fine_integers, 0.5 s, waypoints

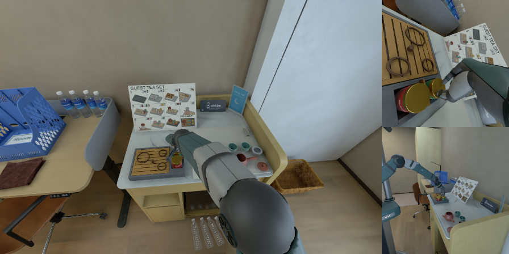R 138 676 88, 21 4 -98, -16 99 1, 9, tips 14 30 124, 15 63 125, 6 43 74. Base. Head 60 45. Camera -21 239 697, 36 62 -70, 87 -50 0
13773,67561,8804,-2276,29162,367,871,1384,2951,12413,1524,6304,12489,648,4340,7423,0,0,0,10491,7786

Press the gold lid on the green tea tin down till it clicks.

13726,67817,8336,-2293,29171,176,1185,1669,2824,12504,1525,6787,12600,641,4334,7427,8,0,-4,10467,7789
